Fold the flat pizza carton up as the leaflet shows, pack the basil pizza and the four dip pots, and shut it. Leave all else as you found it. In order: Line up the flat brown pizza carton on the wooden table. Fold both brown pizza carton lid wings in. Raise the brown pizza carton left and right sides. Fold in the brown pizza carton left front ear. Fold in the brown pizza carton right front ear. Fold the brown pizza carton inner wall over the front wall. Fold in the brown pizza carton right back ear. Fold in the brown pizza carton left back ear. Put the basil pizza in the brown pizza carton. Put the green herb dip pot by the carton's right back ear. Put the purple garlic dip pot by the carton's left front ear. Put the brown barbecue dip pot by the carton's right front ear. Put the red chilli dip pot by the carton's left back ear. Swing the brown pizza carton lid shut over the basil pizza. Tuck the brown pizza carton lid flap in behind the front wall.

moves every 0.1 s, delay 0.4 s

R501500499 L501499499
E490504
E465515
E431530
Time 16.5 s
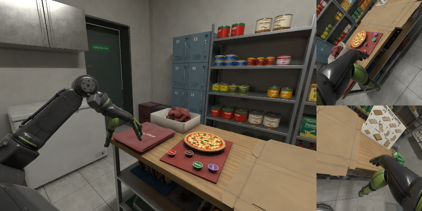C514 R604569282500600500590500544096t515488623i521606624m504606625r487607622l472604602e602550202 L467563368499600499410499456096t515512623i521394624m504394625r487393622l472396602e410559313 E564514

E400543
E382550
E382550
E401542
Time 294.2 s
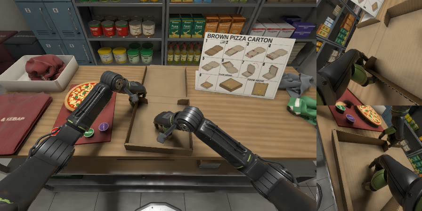C549 R504640333500600500435500576035t515513625i515581625m506544574r490540566l479539560e581615276 L473635375493600507436500423038t514490625i515416625m506456574r490460565l479461559e424604291 E500549

R499483500 L495484500500499500500
R497466502t499500500 L498477499500501500500
R497456502t499494500i500501500 L499475498500502500500
R498466501t498493500 L500481498
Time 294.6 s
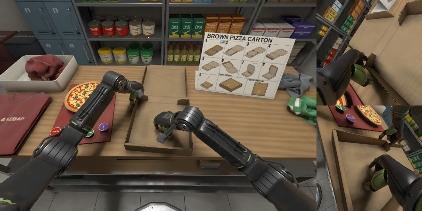C549 R504640333500600500435500576034t516514625i515581625m506544574r490540566l479539560e581614276 L471635377495600503452500412035t515488624i515419625m506456574r490460566l479461559e425604291 E500549

Rt499495500 L500491498
R500497499
hold
hold
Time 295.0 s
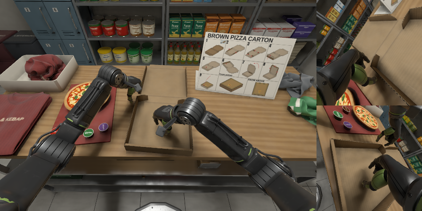C549 R503626333500600501436499577031t516516624i515580625m506544574r490540566l479539560e579610282 L470626376495600504451501413035t515488624i515419625m506456574r490460566l479461559e424601293 E500549

R501506498 L500503501
R503516496 L501508502500501501500
R504523495 L501514502
R503525496 L501518501
R501524498 L502518500
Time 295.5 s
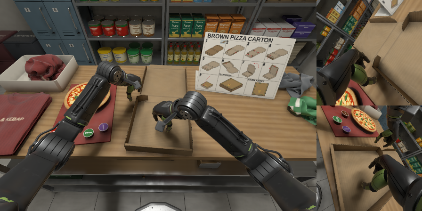C549 R503625333500600500436500577034t515513624i515581625m506544574r490540566l479539560e579611281 L470625376495600503451500413035t515488624i515419625m506456574r490460566l479461559e424601293 E500549

R501521499 L503515499
R500516499 L504509498
R500512499 L506503497
R500508498 L506499497
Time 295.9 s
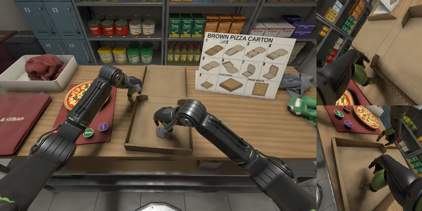C549 R504635332500600500436500577034t515513624i515581625m506544574r490540566l479539560e581614276 L471632377494600503450499413035t515488624i515419625m506456575r490460566l479461559e425603292 E500549

R501508498
hold
Ri500502500
Rt500501501
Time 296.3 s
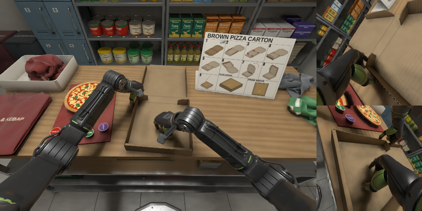C549 R504640333500600501436499577035t515512624i515580625m506544574r490540566l479539560e581615275 L473635377494600503450500414035t515488624i515419625m506456575r490460566l479461559e426604292 E500549

Lt501499500
L500499499500502500500t501492500i501508500
Ri500503500 L501499497501508501500t500488500i500512500
L502499495502513502500i500512500
L502499495502515502500t501489500i500496500
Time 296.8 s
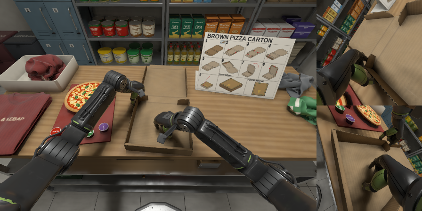C549 R504640333500600501436499577035t515512624i515580625m506544574r490540566l479539560e581615275 L473635377494600503450500413035t514488624i515419625m506456575r490460566l479461559e426604292 E500549

L502499495502516502500t502498500i501502500
L502499495503517502500t502491498i502513497m500500498r500500499l500500499
L501499495503517502500t503481494i503527493m500500497r500500497l500500497
Ri500503501 L501499495503516502500t504474491i504527491m500500497
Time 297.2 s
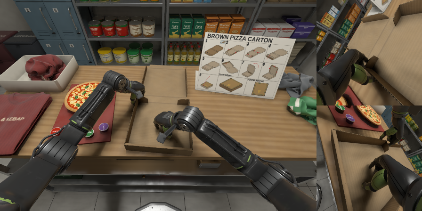C549 R504640333500600500436500577035t515512625i515580625m506544574r490540566l479539560e581615275 L473635376493600506439500421022t513480625i515429626m506456574r490460566l479461559e424603292 E500549

L501499495503516502500t504476492i502516495m500500497r500500497
Rt501502500i501502501 L502498495503517502500t505477492i501508498m500500497r500500497l501499498
L502497495503518502500t505479492i500508498m500500497l501499498
L501497496503518501500t505478492i501511496m500500497r499500497l501499498
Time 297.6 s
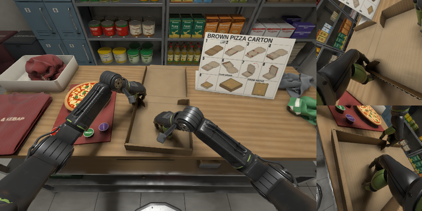C549 R504640333500600500436500577035t515512625i515581625m506544574r490540566l479539560e581615275 L473636374491599511421500438007t514472623i517442622m507456572r491460564l479461557e422602292 E500549

Rt501503500 L500498496503517501500t506478492i502514495m500500497r499500497l500500498
Ri501503500 L500498496503517501500t506477491i503515494m500500497l500500498
L499498495503517500500i503517494m500500497r500499497l500500498
L499499495503518500500t505481493i502516494m500500497l500499498
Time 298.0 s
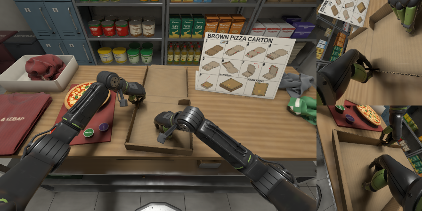C549 R504640333500600501436499577036t515512625i515581626m506544574r490540566l479539560e581615275 L473636373492598518408500460000t513464622i517446622m507456569r491460561l479460555e420600292 E500549

L499499495502515501500t504484494i500515494m500499498
Rt501504500 L500499496501509501500t503486495i499512495m500499498r500499499
Ri500502500 Lt504489496i501508497r500498499l500499499
Lt503492497i500505498
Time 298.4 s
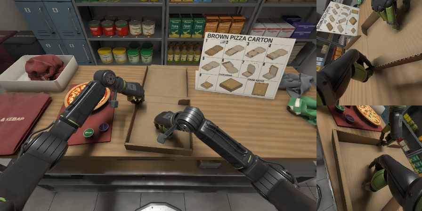C549 R504640333500600501436499577036t515512624i516581626m506544574r490540566l479539560e581615275 L473635372497597525401501485000t515463622i520446624m507456565r490459558l479460552e419599293 E500549

Ri499502500 Lt503493498i500503499
Lt503494498i500503499
Lt504491498i501504499
Rt501504500 L500500499499497500500t502494498i500503499
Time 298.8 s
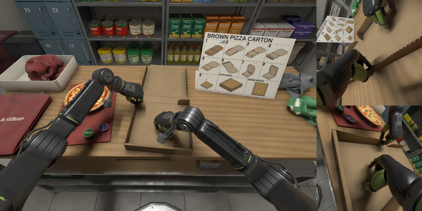C549 R504640333500600501436499577036t515512624i516581626m506544574r490540566l479539560e581615275 L472635372499596527400500496000t515464623i516445624m507455563r490457556l478458551e419598294 E500549

L501500500498490500500t500499500i500501500
Ri499501500 L503500500496484500500t500502500i500499500
L503500501496481500500t500504500i500496500
L503499502497480499500t500506500i499492500m500500501r500501501l500500501
Rt502504500 L503499503497481499500t501520500i499476500m500501505r500502504l500502504
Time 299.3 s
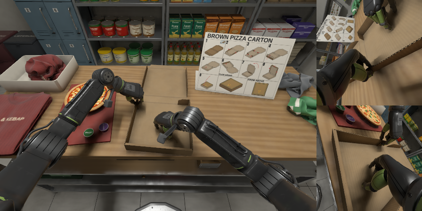C549 R504640333500600501436499576036t515512624i515581625m506544574r490540566l479539560e581615275 L473635372498597526400500490000t515464623i516445624m507455563r490457556l478458551e419598294 E500549

L502499504497481499500t502525500i499472500m500501504l500501503
Ri500501500 L501500504496481498500t501517501i499480500m500501507r500501507l500501504
Rt502505500 L501499503496482498500t500505500i500495500m500500506
L501499503497482498500t500498500i500503500m500500506l501502504
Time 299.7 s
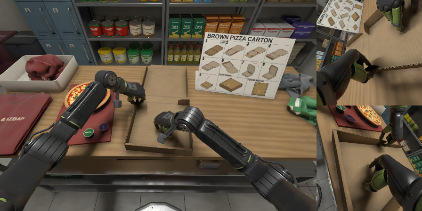C549 R504640333500600501435499576035t514512624i515581625m506544574r490540566l479539560e581615275 L474635373493598519407500463013t514473624i515435625m507456564r490458557l478459552e420600293 E500549

Ri500500499 L500499504497482498500t500497500r500500502
Rt502505500 L499499504498482498500r500500502l501501503
L498499504498481497500m500500501
Rt502505500i500500501 L498499504498481497500
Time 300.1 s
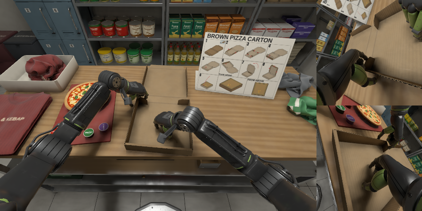C549 R504640333500600500435499576036t515512624i515582625m506544574r490540566l479539560e581615275 L474635374491599511421500439037t515489624i515417625m507456572r490459564l478460556e422602292 E500549

Ri500499501 L497499504498483497500l500500501e503500501
L495499503498487498500
R500503499 L492496502499492499500
R499491500 L494488501
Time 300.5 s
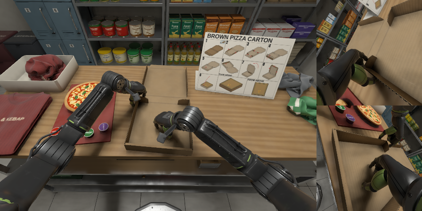C549 R504640333500600500436500576035t515512624i515582624m506544574r490540566l479539560e581615275 L473635376493600506441500419035t515487624i515419625m507456574r490459566l479461559e424603292 E500549

R498475501 L496481500
R497459502t499498500 L499475499500502501500
R497459501500500500500t498496500 L499477498
R498475500 L500485498500502500500
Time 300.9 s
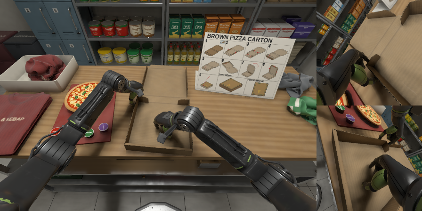C549 R504639333500600500436500576031t516516624i515581625m506544574r490540566l479539560e581614275 L471633377495600503452500412034t515487624i515419625m507456574r490459566l479461560e424603292 E500549

R500492499
L500499499500500500500
R500499500
R506498502501500500500t500492500i500508500 L500497495501502500500t500509500i500492500
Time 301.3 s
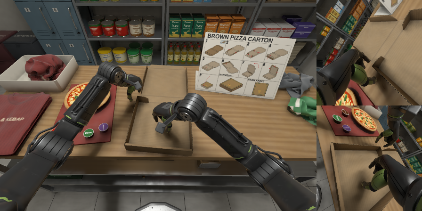C549 R503625334500600500436500577034t515514624i515581625m506544574r490540566l479539560e578610282 L471625376494600503450500413034t515487624i515419625m507456574r490459566l479461560e423600293 E500549

R524494508505500501500t500480500i500519500 L496493485505507498500t500520500i500480500
R542490513509500502500t500477499i500523498 L492490476508511496500t501520500i501480500
R549488515510500503500t500482498 L490489472509512495500t500517498i500487499
R550488516510500503500 L491488471509513495500i500494498
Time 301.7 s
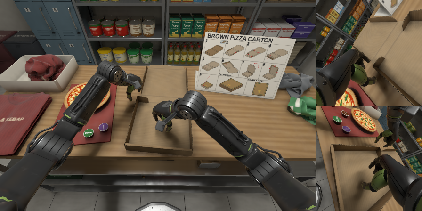C549 R504625334500600500436500577036t515512624i515582625m506544574r490540566l479539560e579610282 L471625376494600504449500414037t515489624i515417625m507456574r490459566l479461560e422600293 E500549

R549489517510500503500 L491488472508513496500
R546490515509499503500 L491489473507513496500
R540491508508497502500 L491490471506514496500
R530491497506494502500 L492491468505515497500
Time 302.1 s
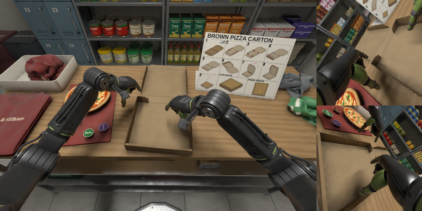C549 R523620341497599514436487576071t515489623i515605624m506544574r490540566l479539560e595607274 L467621366502599517435514425068t515511623i515398625m507456574r490459566l479461560e410605283 E500549

R516492482503489502500 L494493465502517498500
R504494470500485501500 L496495463499518499500
R498496464499483500500 L496496462498518499500
R496496462498482500500 L497496461498518500500
